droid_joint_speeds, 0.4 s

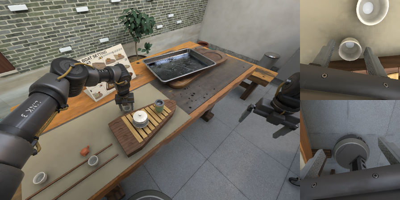R joints 128 64 -127 125 -80 12 2, 401 -431 231, 0 0 -100, -59 -81 0, 110. L joints 89 7 -125 55 -59 18 -26, 640 169 39, 0 0 -100, 16 -99 0, 60. Torso joints 742. Base. Head 1 46. Camera 131 2 659, 69 2 -72, 3 -100 0

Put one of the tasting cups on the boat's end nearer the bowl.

[0.00, 0.00, 0.00, 0.00, 0.00, 0.00, 0.00, 0.00, -0.01, -0.01, -0.01, -0.03, 0.01, 0.01, -0.01, 0.66, 0.000, 0.000, 0.000, 0.000, 0.00, 0.00]
